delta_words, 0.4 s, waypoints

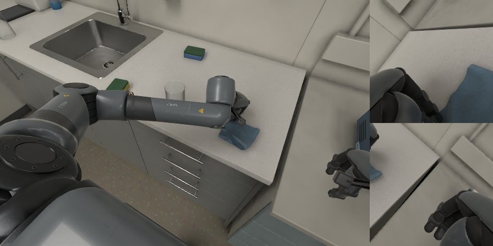R 333 415 160, 0 100 0, 47 0 88, 36, tips 17 20 123, 26 73 125, 6 73 124, -13 41 67. L 175 537 449, -5 99 10, -77 2 -64, 0, tips 16 -43 124, 24 -50 125, 6 -47 124, -14 -43 56. Camera 555, 0 79 62, 100 0 0

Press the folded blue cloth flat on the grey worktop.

R right 0 open 1t500500500i500500500m500500500r500500500 L right 2 up 9 near 1 tipright 1 open 6t501509500i501492500m500485501r500502509
